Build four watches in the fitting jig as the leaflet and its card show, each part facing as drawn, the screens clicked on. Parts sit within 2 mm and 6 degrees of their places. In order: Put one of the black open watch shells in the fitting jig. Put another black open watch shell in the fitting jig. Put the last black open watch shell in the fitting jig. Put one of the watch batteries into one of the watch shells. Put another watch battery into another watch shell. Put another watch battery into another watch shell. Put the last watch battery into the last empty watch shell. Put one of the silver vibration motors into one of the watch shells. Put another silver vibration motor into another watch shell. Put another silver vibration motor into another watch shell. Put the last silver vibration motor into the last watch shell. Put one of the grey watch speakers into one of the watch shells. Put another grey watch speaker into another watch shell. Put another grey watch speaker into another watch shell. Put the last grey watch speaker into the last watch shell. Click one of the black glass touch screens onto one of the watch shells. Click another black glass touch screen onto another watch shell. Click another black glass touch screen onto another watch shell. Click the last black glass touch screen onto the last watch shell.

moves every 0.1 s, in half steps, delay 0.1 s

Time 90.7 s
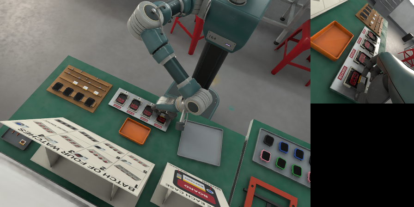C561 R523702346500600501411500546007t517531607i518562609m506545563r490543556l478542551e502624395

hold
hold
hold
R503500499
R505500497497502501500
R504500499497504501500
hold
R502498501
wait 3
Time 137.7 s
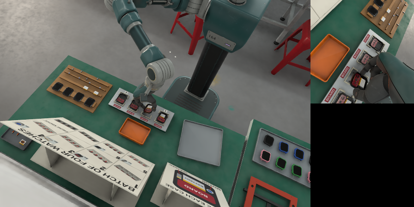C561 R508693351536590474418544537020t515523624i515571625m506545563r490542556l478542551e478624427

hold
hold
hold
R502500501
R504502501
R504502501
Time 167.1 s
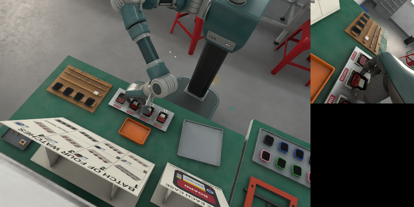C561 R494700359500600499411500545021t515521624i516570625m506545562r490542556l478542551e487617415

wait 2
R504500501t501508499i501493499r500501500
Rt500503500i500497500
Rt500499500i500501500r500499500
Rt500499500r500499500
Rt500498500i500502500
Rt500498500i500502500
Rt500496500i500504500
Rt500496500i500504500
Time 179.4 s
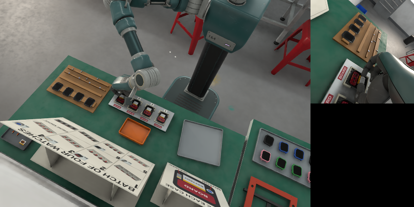C561 R480702367500600499411500546007t517531607i519561608m506545563r490543556l478542551e478625428

hold
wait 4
R502498501501502498500
R502498501503502499500
hold
R504500501
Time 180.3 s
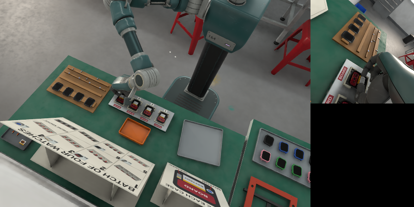C561 R480702367500600500412500547007t517531607i519561608m506545563r490543556l478542551e478625428

hold
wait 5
R502498501497502501500
Rt500506497
hold
hold
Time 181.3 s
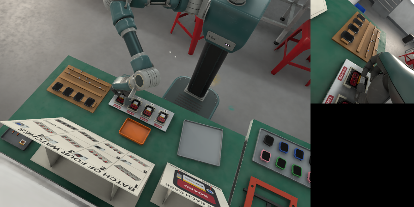C561 R480702367500600499412500548007t517531607i519561608m506545563r490543556l478542551e478625428

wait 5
R502500501503500499500
hold
hold
Rt501506496i500493497
hold
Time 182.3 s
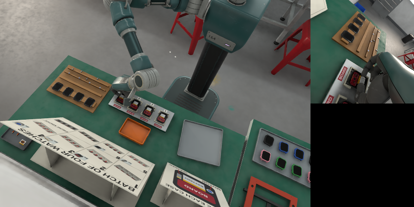C561 R480702367500600501412500548007t517531607i519561608m506545563r490543556l478542551e478625427

hold
hold
hold
R503498503499496502500e499496502
R503498503497494501500e501490504
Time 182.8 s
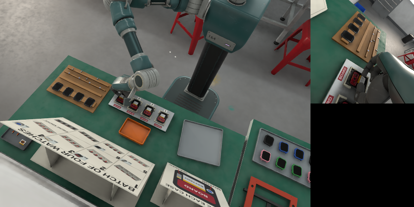C561 R480702367500600501412500548007t518531607i518561608m506545563r490543556l478542551e478625427

R504498501497496501500e499498504
Re499500502
R502500501
hold
hold
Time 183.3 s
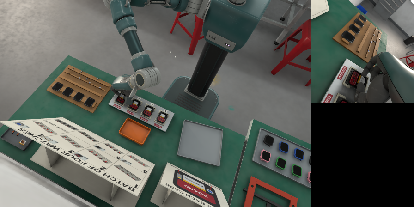C561 R480702368500600499411500546007t518531607i518561608m506545563r490543556l478542551e478624428

hold
hold
R502498501500498500500
R503498499503496499500
hold
hold
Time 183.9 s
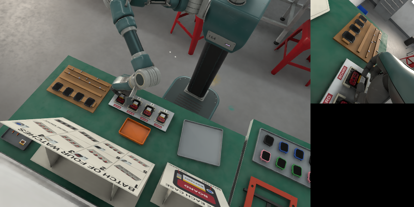C561 R480702367500600500410500544007t518531607i518561609m506545563r490543556l478542551e478624428

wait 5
Rt500503498i501496498
Rt500500501i500499500
Rt500499500i500501500
Rt500498500i500502500
Rt500497500i500503500
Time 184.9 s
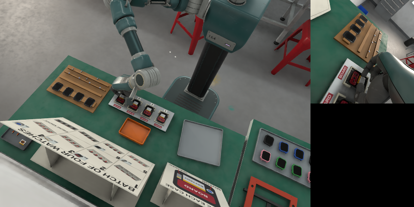C561 R480702367500600501410500544008t518530607i518562609m506545563r490543556l478542551e478624428

Rt499495500i499507499m500499505r500499502l500498504
Rt499497499i499505499m500499506r500498506l500499503
Rm500500506r500499504l501498506
Rm500500506
Rm500500505r500500502l500500503
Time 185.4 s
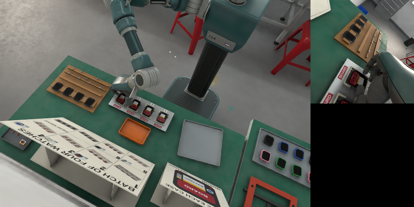C561 R480702367500600501410500544015t517526606i517568608m506544569r490541561l478539556e478624428

R502498501m500500504l500500502
R502494501m500500502r500500502
R503486503r500500502
R506476508r500500502l501500501
R508476509r500500502
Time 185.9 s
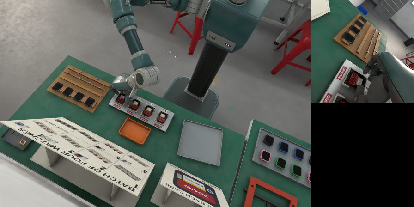C561 R480700368500600500410500544015t517526606i517568608m506544574r490541564l478539559e478623428

hold
Rr500499501
Rr500499501
hold
R494496506t501505500i501495500
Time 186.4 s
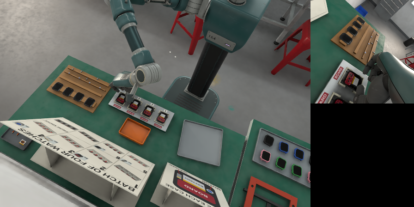C561 R481698368500600501410500544015t517526606i517568608m506544574r490540566l479539559e478622430

R477494514
R455492524500502500500i501495500
R435494534i500497500
R420496542499502502500t500501500
R412498548499502502500t500502500
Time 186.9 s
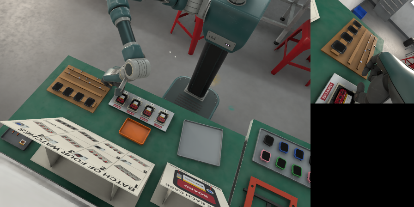C561 R469697374501600501411500545007t518531606i518562608m506544574r490540566l479539559e475623437

R409498551500502500500t500500499i500497499
R407498551t500501500i500499500e490508560
R407498551499502502500i500498500e493510550
R407498549i500501501e492526554
R412500548499502502500i500501500e492532546
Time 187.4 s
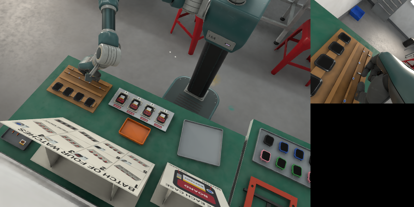C561 R443697387501600500411501546005t518533606i518560608m506544574r490540566l479539559e472625454

R419504546499504502500
R432508536
R447514530e497526518
R462514522499502502500e496526511
R474514517
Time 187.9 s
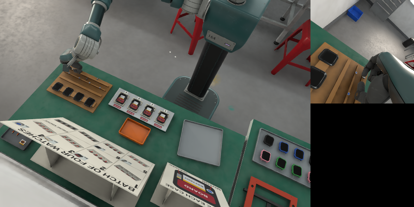C561 R424699397501600500412501548005t518533606i518562608m506544574r490540566l479539559e470632463

R487510508499502502500
R497504503
R502498501
hold
hold
hold
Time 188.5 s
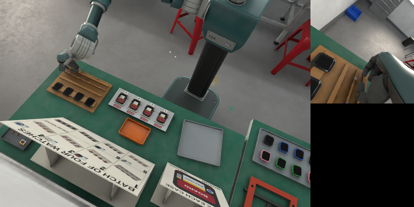C561 R421701399500600500413500549005t518533606i518562608m506544574r490540566l479539559e470634464

R497506497
R493512496
R493514496
R496510499
R500508500
R502506501
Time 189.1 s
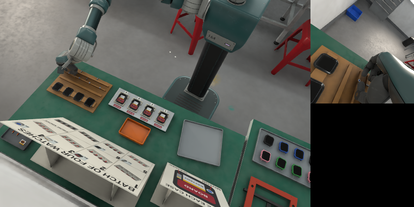C561 R419704398500600500413500549005t518533606i518562608m506544574r490540566l479539559e470635462

hold
hold
Rt500502500i500497500
Rt500505500i501495500
hold
